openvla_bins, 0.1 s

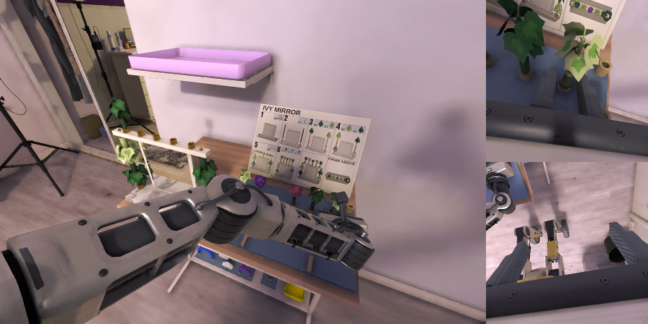R 405 11 164, 0 82 57, 93 21 -29, 110. L 271 152 613, 23 -12 97, 97 15 -21, 28. Base. Head 21 35. Camera 516, 0 -82 -57

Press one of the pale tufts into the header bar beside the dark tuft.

128 128 128 128 128 128 255 129 128 129 128 128 128 64 128 128 128 128 128
